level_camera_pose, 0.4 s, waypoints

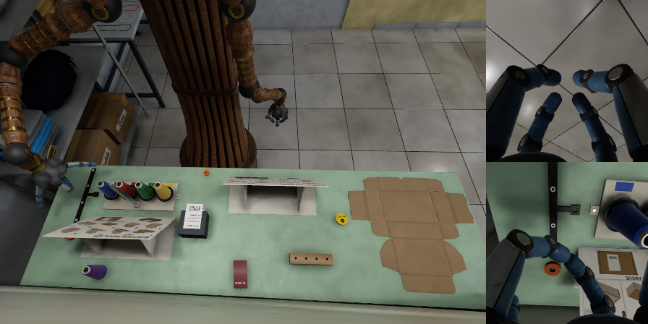R -837 1039 449, 0 100 0, 72 0 -70, 0, tips 0 -7 163, 133 0 168, 0 8 163, -135 0 166. L 173 1550 1143, 0 100 0, -100 0 6, 30, tips 0 24 178, 25 0 179, 0 -25 179, -25 0 179. Base. Camera 1975, -4 89 46, 100 5 0
R291760362500600500572500430000t500500500i500500500m500500500r500500500 L543887536500600500400500506030t500500500i500500500m500500500r500500500 B500500500

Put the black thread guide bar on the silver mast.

R289764362500600500577500436012t500489500i508500495m500512499r493500495 Lt500501500
